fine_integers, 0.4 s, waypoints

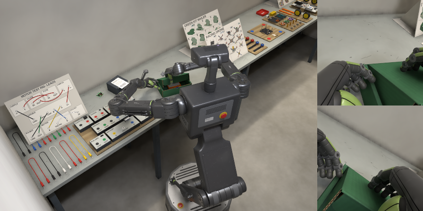R 513 39 954, 13 0 -99, 99 1 13, 62, tips 15 13 124, 21 90 125, 4 91 125, -12 87 121, -27 88 109. L 517 127 927, -19 -79 -58, -98 9 20, 66, tips 15 -6 125, 28 -87 125, 4 -87 125, -12 -88 122, -27 -88 109. Base. Camera -948 605 2212, 68 -22 -69, -34 -94 -3
51269,3870,95448,21442,21602,1402,6249,1512,1281,12441,2080,8980,12532,415,9080,12481,-1242,8694,12135,-2705,8835,10918,51705,12706,92653,16021,-15947,6007,6553,1526,-642,12471,2787,-8690,12520,398,-8699,12510,-1205,-8777,12206,-2708,-8843,10943,0,0,0

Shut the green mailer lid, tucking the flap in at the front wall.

51230,3836,95362,21446,21573,1429,5158,1509,1216,12447,2088,8518,12518,412,8862,12542,-1241,8400,12138,-2705,8535,10918,51247,12738,91425,16137,-15824,5502,6499,1481,-673,12463,1596,-8712,12521,402,-8700,12514,-1207,-8759,12206,-2737,-9029,10851,7,24,1
